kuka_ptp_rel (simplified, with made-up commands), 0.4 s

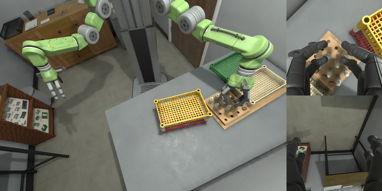R joints 34 -18 71 65 136 126 72, 468 -454 233, 25 -16 -96, 85 51 13, 126, tips 18 -74 147, 18 74 147, -18 74 147, -18 -74 147. L joints 40 15 50 31 52 -99 59, 586 498 169, 42 -13 -90, -36 -93 -3, 26, tips 18 21 147, 18 -21 147, -18 -21 147, -18 21 147. Torso joints 808. Base. Camera 882 189 807, -49 -17 -86, -2 98 -18

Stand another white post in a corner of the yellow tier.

R: PTP_REL {A1 0.06, A2 0.03, A3 -0.03, A4 -0.02, A5 0.06, A6 -0.03, A7 -0.03}
L: PTP_REL {A1 2.46, A2 3.79, A3 -8.30, A4 -2.34, A5 -0.61, A6 9.43, A7 -4.78}
L: GRIP(25.7)
